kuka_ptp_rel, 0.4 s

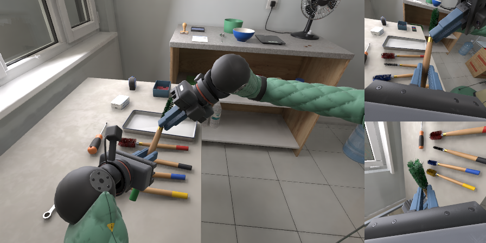R joints 71 40 -55 120 49 -90 128, 797 -108 251, 70 17 -70, -60 -39 -70, 11. L joints 70 33 -62 91 -57 63 -54, 821 -36 200, -16 -89 -42, -98 18 0, 16. Torso joints 493. Camera 680 308 577, 14 -79 -59, -98 -20 4

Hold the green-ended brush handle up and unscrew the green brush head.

R: PTP_REL {A1 -3.50, A2 4.32, A3 -0.65, A4 4.17, A5 -8.63, A6 13.41, A7 -8.63}
R: GRIP(0.0)
L: PTP_REL {A1 0.03, A2 0.05, A3 0.02, A4 0.05, A5 0.01, A6 0.00, A7 0.05}
L: GRIP(0.0)
